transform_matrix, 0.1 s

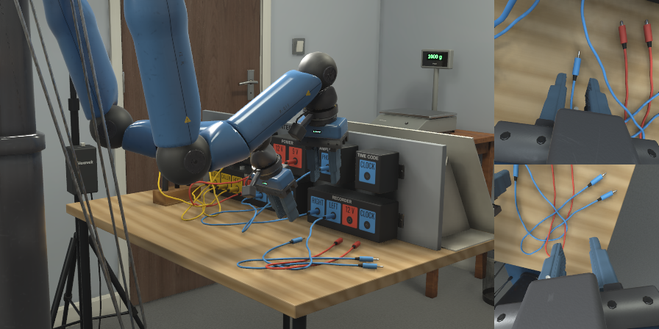R 465 -217 212, 22 13 -97, 47 -88 -1, 34. L 521 -22 80, 46 5 -88, 11 -99 0, 27. Base. Camera -463 -1266 500, 56 81 -19, 82 -57 0
right matrix: 0.852 0.473 0.225 0.465 0.456 -0.881 0.127 -0.217 0.258 -0.006 -0.966 0.212; gripper: 0.034
left matrix: 0.879 0.112 0.464 0.521 0.099 -0.994 0.053 -0.022 0.467 -0.001 -0.884 0.080; gripper: 0.027
base: 0.000 0.000 0.000

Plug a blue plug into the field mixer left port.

left matrix: 0.879 0.110 0.464 0.521 0.099 -0.994 0.049 -0.022 0.467 0.003 -0.884 0.066
